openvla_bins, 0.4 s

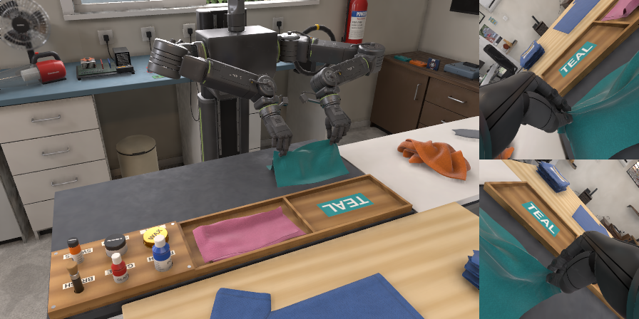R 132 -19 1101, 5 91 42, 45 36 -82, 0, tips 14 25 104, 20 37 104, 4 35 104, -8 36 47, -18 35 42. L 300 -55 1163, 5 91 42, -32 -38 87, 0, tips 15 -25 105, 20 -36 103, 4 -32 102, -8 -36 47, -18 -35 43. Base. Camera 618, -1 -87 -49

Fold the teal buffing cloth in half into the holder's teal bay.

147 107 65 110 134 123 0 128 126 129 129 129 129 128 129 129 128 128 128 128 128 128 147 108 63 111 132 125 0 128 129 129 128 127 130 128 128 128 128 128 128 128 128 128 128 128 128
